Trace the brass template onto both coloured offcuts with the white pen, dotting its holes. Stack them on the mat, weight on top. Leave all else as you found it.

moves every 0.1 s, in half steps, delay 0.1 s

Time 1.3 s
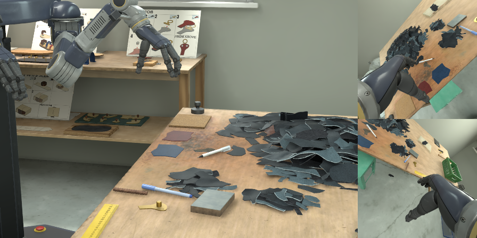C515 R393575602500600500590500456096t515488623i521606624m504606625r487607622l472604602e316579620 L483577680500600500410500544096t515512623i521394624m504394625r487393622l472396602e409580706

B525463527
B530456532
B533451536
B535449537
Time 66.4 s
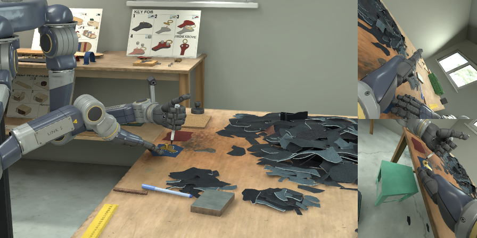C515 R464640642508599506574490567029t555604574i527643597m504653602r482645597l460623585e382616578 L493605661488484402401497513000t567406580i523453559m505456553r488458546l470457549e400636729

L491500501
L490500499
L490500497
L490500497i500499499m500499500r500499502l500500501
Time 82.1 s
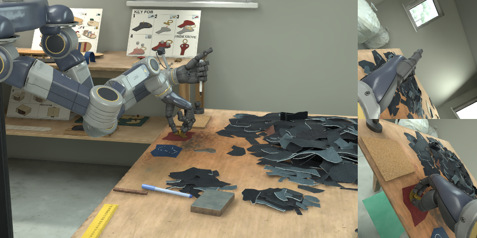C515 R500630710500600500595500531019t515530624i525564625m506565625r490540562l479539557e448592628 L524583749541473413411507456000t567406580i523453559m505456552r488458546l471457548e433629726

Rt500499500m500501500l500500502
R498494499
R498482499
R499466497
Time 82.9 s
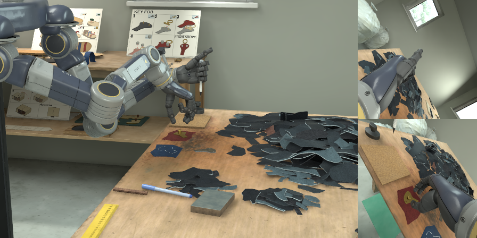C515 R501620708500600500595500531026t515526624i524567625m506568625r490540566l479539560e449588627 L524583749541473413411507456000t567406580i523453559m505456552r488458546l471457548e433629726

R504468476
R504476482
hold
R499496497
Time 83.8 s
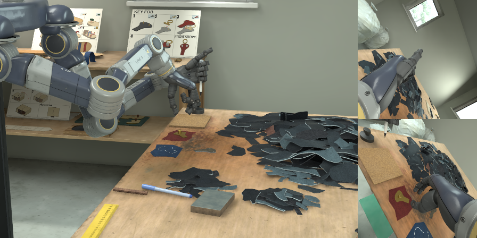C515 R502612703500600500595500531026t515526624i524567625m506568625r490540566l479539560e451584623 L524583748541473413410507456000t567406580i523453559m505456552r488458546l471457548e433629726

L474506450503514503500
R495498496t500496500i500505500m500504500 L465508434505520504500
R482500490499498504500t500487500i500513500m500512500 L459510419505526504500
R466502482494494511500t500479500i500521500m500520500 L457512412505528504500
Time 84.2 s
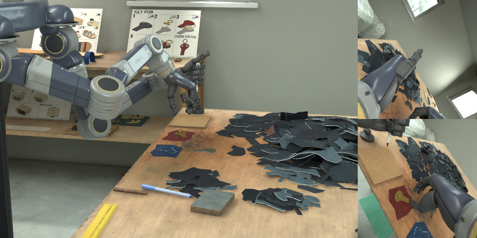C515 R502612702500600500595500531030t515525624i524569625m506570625r490540566l479539560e450584623 L518585736530476408405505468000t567406580i523453559m505456552r488458546l471457548e428631725

R448506472493490516500t500474500i500525500m500525500 L454512409504528506500
R431508465491486522500t500473499i500523500m500527500 L455512407504528506500
R419510459487482525500t500480498i500516499m500520499e493504470 L455512407504528506500
R413510457487482527500i500508499m500511499e493504470 L454514409504528506500
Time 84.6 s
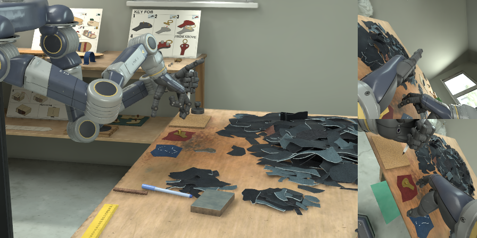C515 R487614694485598491590518541096t515491624i524601625m506603626r490540566l479539560e449586617 L507589713508480402400501491000t567406580i523453559m505456552r488458546l471457548e416634724

R417510458487482527500t500497499i500505499e492508474 L457514412505528504500
R426508463489484526500e492510480 L461514420505526504500
R438506469491488520500 L467522434505520504500
R451506476493490516500 L476532452503514503500
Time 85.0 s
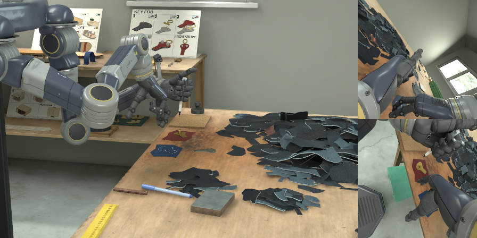C515 R471616685469593481580536548096t515488623i524605625m506606625r490540566l479539560e447588612 L498593696491484402400497510000t567406580i523453559m505456552r488458546l471457548e410636725

R461504483494492513500e499496491 L485538474502508501500
R473502487495494509500e501490490 L494538492
R485500493e500494494 L500532500
R494500498e501498498 L500522500
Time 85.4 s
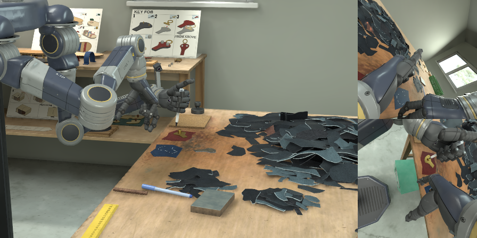C515 R465617682464590476575543550096t515488623i524605625m506606625r490540566l479539560e447587610 L496600692487484402401497513000t567406580i523453559m505456552r488458546l471457548e407636726

L497510501
hold
L498498499
hold
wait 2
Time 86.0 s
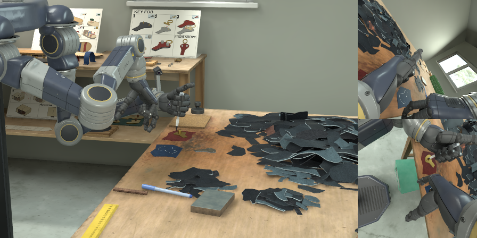C515 R465617682464590476575543550096t515488623i524605625m506606625r490540566l479539560e447587610 L497603693488484402401497513000t567406580i523453559m505456552r488458546l471457548e405636727

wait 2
Rt503502501i500503499
Rt527517502i501512495m500507499r500500502
Rt554548492i502522488m500519496r498506531l500500513
Rt557577473i503534475m499535487r494545554l493519539
Rt527591455i502525480m498533484r490589539l483560539
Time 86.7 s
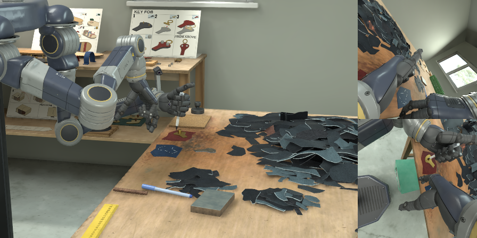C515 R465617682464590476575543550089t555514623i525619618m506619623r492540583l479538567e447587610 L497603693488484402401497513000t567406580i523453559m505456552r488458546l471457548e406636726

Rt492573458m498523486r493598502l481578516
Ri500507493m499513489r497565479l483564490
Ri500505495m500508492r502525482l494532482
Rt492506497i501506493r501507493l500511490
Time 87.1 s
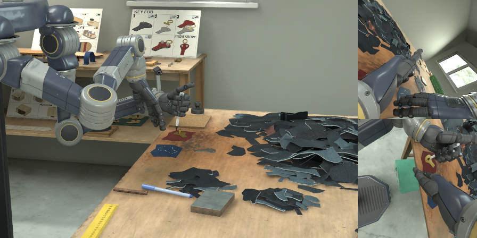C515 R465617682464590476575543550030t563599577i526639603m504650606r480641602l458616592e447587610 L497603693488484402401497513000t567406580i523453559m505456552r488458546l471457548e406636726

R498506499503500497500t494503499
R498522499509500486500l502502498
R499538497515500473500i500500499
R497552497522500465500t500501500
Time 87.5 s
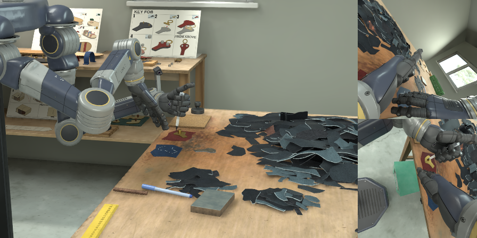C515 R465620683471594480578535552029t555603575i527641600m504653602r482645598l460622585e446589608 L497603693488484402401497513000t567406580i523453559m505456552r488458546l471457548e406636726

R497556497524500464500t500501499
R496552499524500466500i500504495
R497542501520500471500e435550462
R497532501514500477500
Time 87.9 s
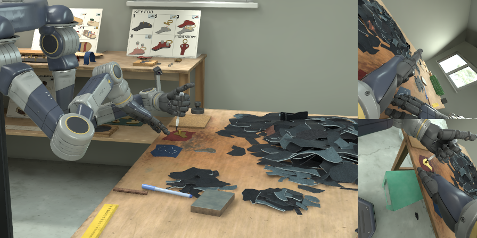C515 R466633683498600499583502556028t555604574i526640601m504653602r482645598l460623585e429606596 L497603692488484402401497513000t567406580i523453559m505456552r488458546l471457548e406636726

R498520499509500486500
R498510499504500493500
hold
hold
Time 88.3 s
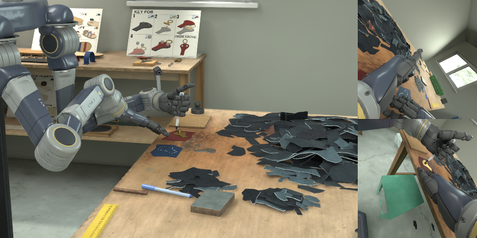C515 R466636683505600503583494556028t555604574i526641600m504653602r482645598l460623585e424609593 L497603693488484402401497513000t567406580i523453559m505456552r488458546l471457548e405636727

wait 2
R505500504
R513502511
R517504512
R513504511
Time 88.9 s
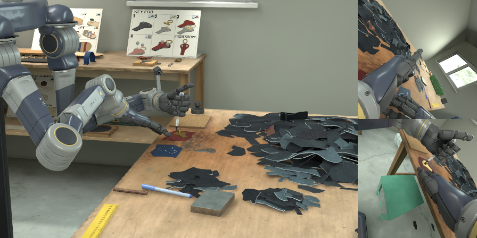C515 R467636684505600503583494555028t555604574i526641600m504653602r482645598l460623585e425609594 L497603692488484402401497513000t567406580i523453559m505456552r488458546l471457548e405636727

R506504506
R502506501
R498508499
R496508499
